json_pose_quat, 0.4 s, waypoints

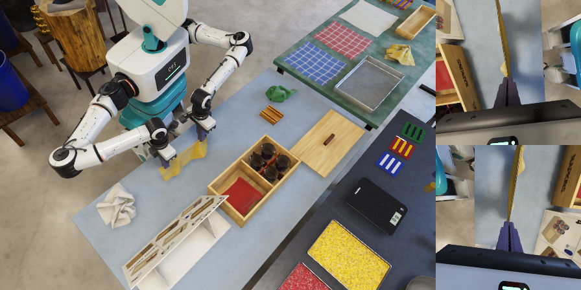R 296 -285 144, 1 0 -100, 97 -25 0, 2. L 346 -89 143, 0 0 -100, -97 24 0, 2. Base. Camera 758 -686 1211, -26 48 -84, 85 53 4
{"right": {"position": [0.296, -0.285, 0.144], "rotation": [0.001, 0.789, 0.614, 0.003], "gripper": 0.002}, "left": {"position": [0.346, -0.089, 0.143], "rotation": [0.001, 0.615, -0.789, 0.001], "gripper": 0.002}, "base": [0.000, 0.000, 0.000]}

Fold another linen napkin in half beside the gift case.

{"right": {"position": [0.293, -0.245, 0.157], "rotation": [-0.003, 0.787, 0.617, 0.003]}, "left": {"position": [0.343, -0.046, 0.155], "rotation": [0.001, 0.616, -0.788, -0.002], "gripper": 0.000}}
